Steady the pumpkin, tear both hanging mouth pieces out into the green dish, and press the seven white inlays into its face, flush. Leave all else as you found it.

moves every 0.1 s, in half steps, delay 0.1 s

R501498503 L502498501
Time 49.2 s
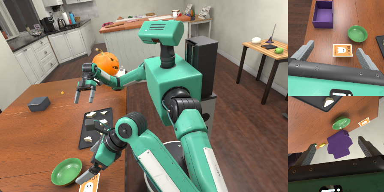C532 R395615449482563425590480461110e427645553 L438604337422563497505511599110e533628291

R501496503 L502494501
R502486501e500488500 L501486503e500486500
R502474501e501476498 L503474503e500474500
R504462502e500464500 L504462502e500462500
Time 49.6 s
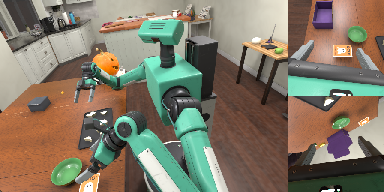C532 R395612449482563425590480461110e427642553 L438601337422563497505511599110e533625291

R503454503e496458498 L504452502e501452498
R501446503e495452496 L502444501e500440496
R501448503e497454497 L501448503e502444496
R502454501e498456499 L501454503e501454498
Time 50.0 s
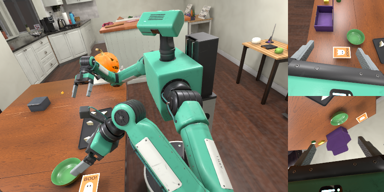C532 R395602449482563425590480461110e426633553 L438591337422563497505511599110e533614291

R502456501e500458500 L501456503e500456500
R501456503e500458500 L502456501e500456500
R501458503e500460500 L504460502e500460500
R501458503e499462497 L503458503e500458500
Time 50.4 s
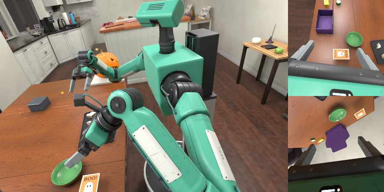C532 R395594449482563425590480461110e426626553 L438583337422563497505511599110e533608291

R502456501e501460498 L503456503e500456500
R502456501e502458501 L502456501e500456500
R504456502e500458500 L502456501e500456500
R503458503e500460500 L502458501e500458500
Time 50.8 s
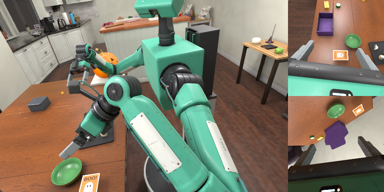C532 R395585449482563425590480461110e426617553 L438574337422563497505511599110e533599291

R501460503e500462500 L503460503e500460500
R501460503e500462500 L503460503e500460500
R502460501e501462498 L503458503e500458500
R504464502e504464500 L502462501e501464503
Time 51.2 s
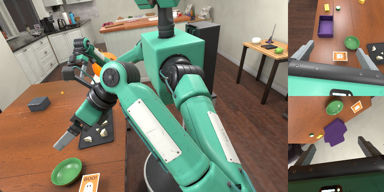C532 R395577449482563425590480461110e426608553 L438566337422563497505511599110e533591291

R503474503e507472503 L502474501e500478504
R501488503 L503488503
hold
R502498501
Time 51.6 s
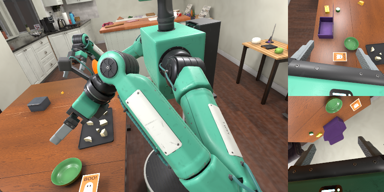C532 R395573449482563425590480461110e427602553 L438561338422563497505511599110e533586292

hold
hold
L488504503505510498500
L471512507513522495500
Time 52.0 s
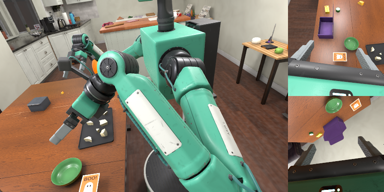C532 R395572449482563425590480461110e427603553 L437562338423563500508509599110e533586292

L454524511519534491500
L443532517523544492500
L433540524526554496500
L430546531527558503500e442556523
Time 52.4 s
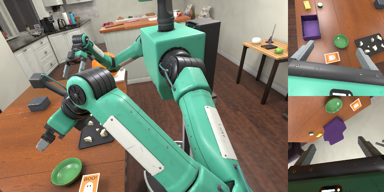C532 R395572449482563425590480461110e427603553 L425569341432565533537493592110e528591293

L432552538527558509500e430578536
L434558548525556517500e429592550
L442562560527550529500
L453566569527540540500
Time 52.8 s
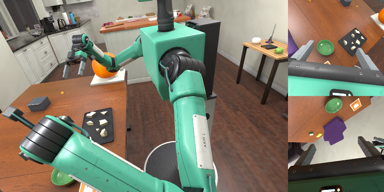C532 R395572448482563425590480461110e427602553 L410581351446548570572484567110e515609303

L465570576531526546500
L474570582536516548500
L486564579537504546500
L494554571535496541500
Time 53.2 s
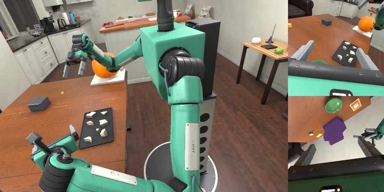C532 R395572449482563425590480461110e427602553 L404596367447510584584496554110e515635327

L501540555529494530500
L504526536520494519500
L503512519511496511500
hold
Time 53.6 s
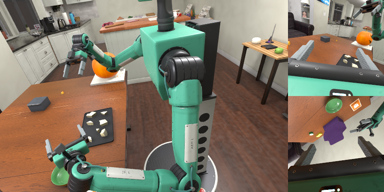C532 R395572449482563425590480461110e427602553 L405602376443488581582500557110e519646345

hold
hold
hold
hold
L504496502
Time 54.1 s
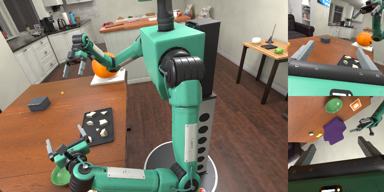C532 R395572449482563425590480461110e427602553 L405602376443488581582500557110e519646345

hold
hold
hold
L515482511492508492460
L530462521482516486460e485470444
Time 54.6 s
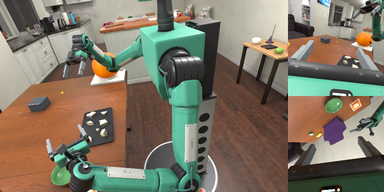C532 R395572449482563425590480461110e427602553 L405602376443488581582500557110e519646345

L545440532471522477460
L557426544462528471461
L565416547460532468500
L569412547458534465500
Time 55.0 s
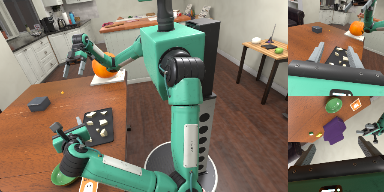C532 R395572449482563425590480461110e427602553 L415589383459516590591496542050e510630321

L572410546457534462500e391382425
L570410545457530462500e373390461
L564410545460526461500e363394489
L562404548463522460500e362384502
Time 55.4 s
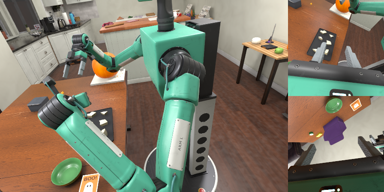C532 R395572449482563425590480461110e427602553 L429571393489551585595480524050e485606311

L558404548463516458500e368376518
L556400552464512456500
L553398555464506456500
L547398559466500457500
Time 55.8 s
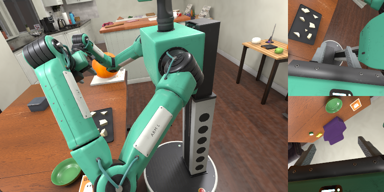C532 R395572449482563425590480461110e427602553 L439553401514569571589460522050e465586314

L531398565468484458500e428360547
Re500500500 L513402571471466461500e449364543
L496416570475452472500
L478434567477442483500
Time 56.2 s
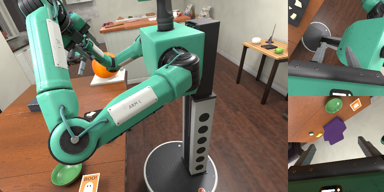C532 R395572449482563425590480461110e427602553 L445530417530579554566442547050e448550327

L461458555479438498500
L448478545483436510500
L441492536483436519500
L438496528482436523500
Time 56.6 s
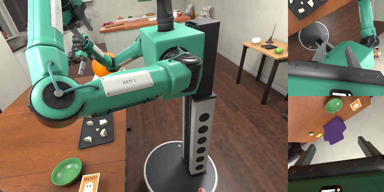C532 R395572449482563425590480461110e427602553 L436523428506587550537452579050e448532331

L436502523479440528500
L435508520478442532500
L433512515474446537500
L431516510470450539500
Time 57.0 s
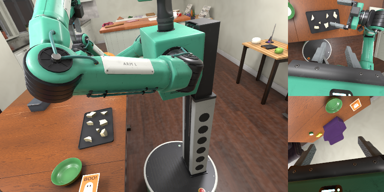C532 R395572449482563425590480461110e427602553 L422524433471591530507471595050e449517338

L430518505469454541500e513428547
L431518503469456543500e517424553
L438514502469458541500e521420563
L445512502471462538500e515432572
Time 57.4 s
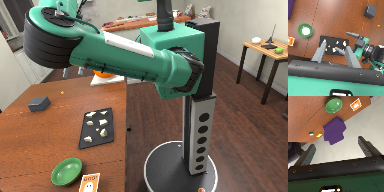C532 R395572449482563425590480461110e427602553 L407528435441581495479491597050e453500349

L456508501476470531500e511448566
L470508500482480523500e514458554
L484504497490490513500e513472531
L497500497498496506500
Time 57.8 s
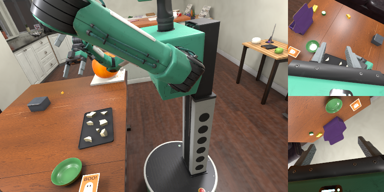C532 R395572449482563424590480461110e427602553 L399530435431566471462500592050e456492359

L503498497
hold
hold
hold
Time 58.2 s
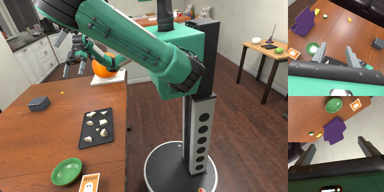C532 R395572449482563425590480461110e427602553 L398530435430564469460500592050e456490361

hold
L503500497
L504500495
hold
